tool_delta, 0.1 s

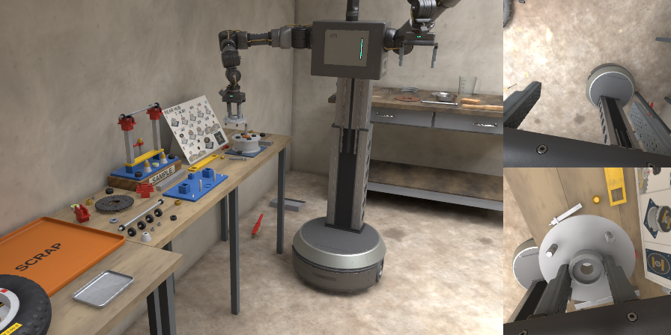R -90 566 2267, 1 100 1, -90 1 44, 41. L 656 248 1837, 1 100 1, -90 0 44, 110. Base. Camera 785, 0 35 94, 100 0 0

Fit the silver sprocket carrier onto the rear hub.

R492499495500501500490 L489499496500501500500 B453500509
